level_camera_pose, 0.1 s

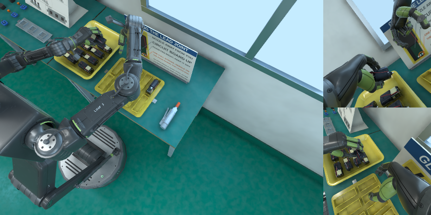R -213 819 658, -38 86 -33, -9 32 94, 63, tips 15 8 124, 23 86 125, 7 85 125, -10 40 66, -21 39 60. L -354 854 743, 44 79 44, -53 62 -58, 36, tips 15 -21 124, 24 -72 125, 6 -73 125, -10 -43 56, -22 -41 51. Base. Camera 1797, 0 93 36, 100 0 0
R447705415462586467491532594063t500500500i500500500m500500500r500500500l500500500 L412713436544579544447562442036t500500500i500500500m500500500r500500500l500500500 B500500500

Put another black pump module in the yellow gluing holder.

R438702420454582467505540591063t500499500i501500501 L416710426546569557448572455022t501479495i499510498m499510497l501501501
